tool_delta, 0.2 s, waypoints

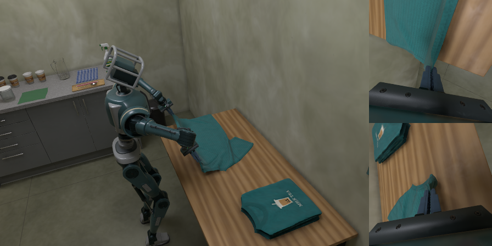R -29 1189 1331, 51 79 -33, -86 43 -28, 4. L -216 1184 1897, 41 90 14, -85 43 -29, 3. Base. Camera 2095, -5 56 83, 100 10 0

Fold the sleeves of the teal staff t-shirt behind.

R495535510496500498499 L500534510496500500497 B500500500
